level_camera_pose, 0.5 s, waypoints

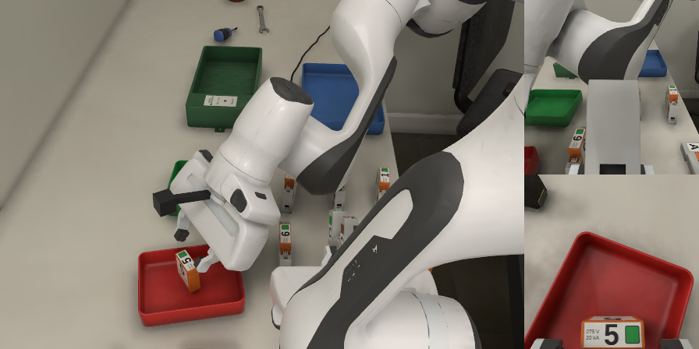R -105 629 561, -53 78 -33, -53 1 85, 58. L 108 557 483, -7 8 99, 100 7 7, 18. Camera 717, 0 65 76, 100 0 0
R474657390447578467447501585058 L527639371493508599600507507018

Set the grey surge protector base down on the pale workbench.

R506634395442570458469528591046 L527639371493508599600507507000
